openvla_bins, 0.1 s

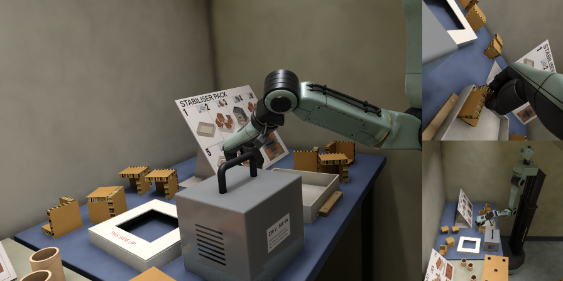R 99 89 840, 28 82 50, -79 -10 61, 10, tips 20 40 149, 31 69 150, 8 70 150, -14 49 72. Base. Camera 354, -10 -97 -22

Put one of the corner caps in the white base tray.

127 130 128 128 128 128 0 128 128 128 128 128 128 128 128 128 128 128 128 128 128 128
